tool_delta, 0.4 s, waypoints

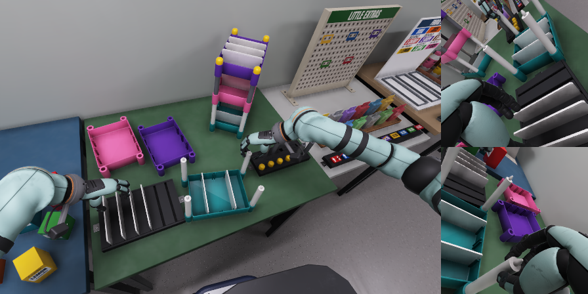R 153 533 389, -7 100 -2, -95 -6 30, 8, tips 17 32 101, 20 58 104, 3 47 99. L -223 551 224, 0 100 0, -74 0 -67, 45, tips 12 -11 105, 18 -68 105, 4 -69 105. Base. Camera 1437, 8 79 61, 99 -11 0

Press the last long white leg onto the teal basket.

R500500474500500500521t497487502i499507501m500514504 L436491486503499467504t500502500i500499500m500498500 B500500500
